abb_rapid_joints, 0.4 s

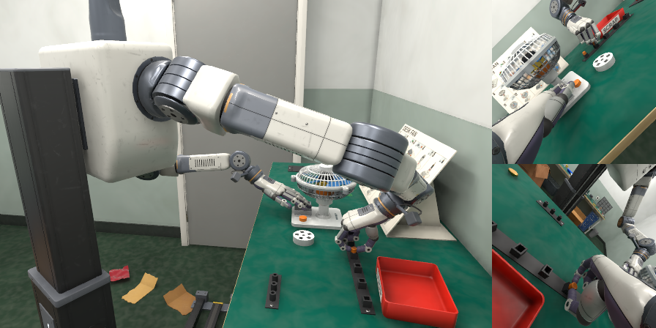R joints 49 65 -73 69 121 -85 -132, 423 -422 888, 5 13 -99, -53 84 8, 3, tips 18 33 107, 19 58 109, 6 45 62, -11 43 56, -22 42 51. L joints 35 9 -57 80 49 -48 -23, 509 -123 872, 8 -17 -98, -34 92 -19, 31, tips 56 -104 74, 27 -144 97, 4 -155 100, -18 -145 97, -40 -122 85. Torso joints 810. Base. Camera -334 -716 1356, 72 63 -29, 65 -76 -1
T_ROB_R: MoveAbsJ [48.9,65.3,-72.9,69.4,120.6,-84.7,-131.7], vmax, fine, tool0;
T_ROB_R: g_MoveTo 3.4;
T_ROB_R: Set_thumb [18.4,33.0,107.0];
T_ROB_R: Set_index [19.4,57.8,109.3];
T_ROB_R: Set_middle [6.4,44.9,62.3];
T_ROB_R: Set_ring [-10.6,43.4,55.9];
T_ROB_R: Set_little [-22.0,41.7,51.1];
T_ROB_L: MoveAbsJ [34.6,8.6,-57.1,80.5,49.0,-48.3,-22.9], vmax, fine, tool0;
T_ROB_L: g_MoveTo 30.5;
T_ROB_L: Set_thumb [55.9,-103.6,74.5];
T_ROB_L: Set_index [26.8,-143.6,96.6];
T_ROB_L: Set_middle [4.4,-154.7,100.3];
T_ROB_L: Set_ring [-17.6,-144.7,97.3];
T_ROB_L: Set_little [-39.5,-122.5,85.0];
Set_torso [810.1];
Set_base [0.0,0.0,0.0];

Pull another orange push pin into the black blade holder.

T_ROB_R: MoveAbsJ [51.6,68.6,-71.2,74.0,121.4,-86.7,-126.7], vmax, fine, tool0;
T_ROB_R: g_MoveTo 12.1;
T_ROB_R: Set_thumb [17.0,26.3,106.9];
T_ROB_R: Set_index [17.9,65.4,108.0];
T_ROB_R: Set_middle [6.4,44.4,65.3];
T_ROB_R: Set_ring [-10.6,43.4,57.9];
T_ROB_R: Set_little [-21.8,41.7,52.6];
T_ROB_L: MoveAbsJ [35.9,7.2,-58.5,76.9,47.9,-52.2,-21.6], vmax, fine, tool0;
T_ROB_L: g_MoveTo 15.6;
T_ROB_L: Set_thumb [56.0,-103.6,74.5];
T_ROB_L: Set_index [26.8,-138.6,101.6];
T_ROB_L: Set_middle [4.9,-124.9,124.1];
T_ROB_L: Set_ring [-17.6,-142.6,100.5];
T_ROB_L: Set_little [-39.8,-123.3,85.3];
